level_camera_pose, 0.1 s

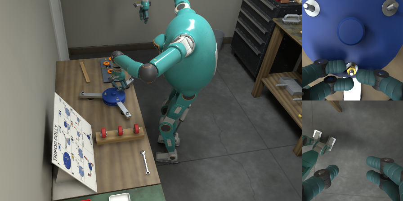R -2 977 2021, 0 100 0, -35 0 94, 40, tips 0 -29 145, 12 28 146, -12 28 146. L -143 1148 1407, 1 100 0, -84 1 55, 7, tips 0 13 129, 12 -16 131, -12 -5 128. Base. Camera 1187, 3 66 75, 100 -5 0
R499744755500600500465500594040t500500500i500500500m500500500 L464787602501600500416501555007t500500500i500500500m500500500 B500500500

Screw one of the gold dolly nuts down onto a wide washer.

R499744755500600500465500594039m500501500 L464787602501600500400501508009i500502500m500495502
